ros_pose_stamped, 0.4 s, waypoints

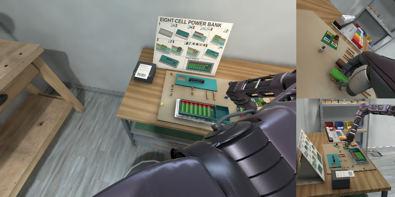R 154 -614 27, -8 -10 -99, -64 -76 13, 14, tips 12 26 104, 20 52 105, 5 54 106, -8 34 53, -17 33 48. Base. Camera 112 -36 612, 49 -25 -84, -46 -89 0
pose: {position: {x: 0.1540, y: -0.6139, z: 0.0270}, orientation: {x: 0.938, y: -0.341, z: -0.020, w: 0.060}}
gripper: {position: 0.0139}
thumb: {thumb_x: 0.0123, thumb_y: 0.0262, thumb_z: 0.1035}
index: {index_x: 0.0195, index_y: 0.0517, index_z: 0.1053}
middle: {middle_x: 0.0051, middle_y: 0.0536, middle_z: 0.1059}
ring: {ring_x: -0.0084, ring_y: 0.0336, ring_z: 0.0528}
little: {little_x: -0.0174, little_y: 0.0327, little_z: 0.0478}
base: {forward: 0.0000, left: 0.0000, turn_left: 0.000}

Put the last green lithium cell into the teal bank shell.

pose: {position: {x: 0.1535, y: -0.6140, z: 0.0397}, orientation: {x: 0.938, y: -0.341, z: -0.021, w: 0.060}}
gripper: {position: 0.0000}
thumb: {thumb_x: 0.0147, thumb_y: 0.0401, thumb_z: 0.0992}
index: {index_x: 0.0187, index_y: 0.0418, index_z: 0.1024}
middle: {middle_x: 0.0051, middle_y: 0.0425, middle_z: 0.1008}
ring: {ring_x: -0.0083, ring_y: 0.0337, ring_z: 0.0502}
little: {little_x: -0.0174, little_y: 0.0328, little_z: 0.0451}
base: {forward: 0.0000, left: -0.0001, turn_left: -0.001}
